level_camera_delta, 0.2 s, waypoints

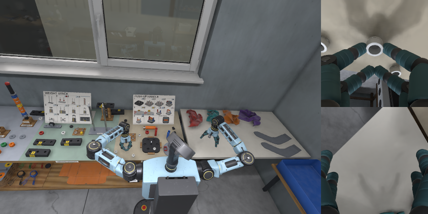R 507 1029 873, 0 100 -1, -81 1 59, 112, tips 19 -66 131, 19 66 131, -19 66 131, -19 -66 131. L -168 1197 863, 8 97 -23, 95 0 33, 18, tips 19 17 131, 19 -17 131, -19 -7 128, -19 7 128. Base. Camera 1236, 7 64 77, 99 -10 0

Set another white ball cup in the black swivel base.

R500500500t500500500i500500500m500500500r500500500 L520496501500500500485t500492497i500514495m500503499r500497499 B500500500
